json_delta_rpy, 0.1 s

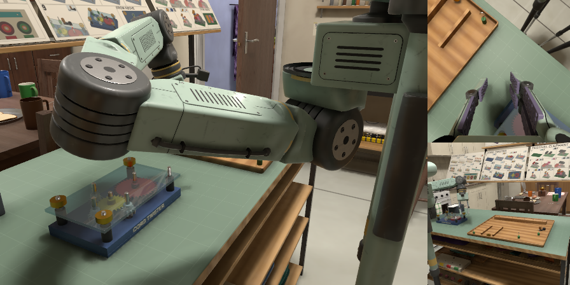R 521 -61 116, -23 -19 -96, -64 77 0, 44. Base. Camera 127 559 384, 44 -82 -36, -88 -47 0

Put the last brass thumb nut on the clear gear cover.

{"arm": {"position": {"x": -7.6, "y": -22.6, "z": 0.0}, "rotation": {"roll": -0.7, "pitch": 1.2, "yaw": -3.2}}}
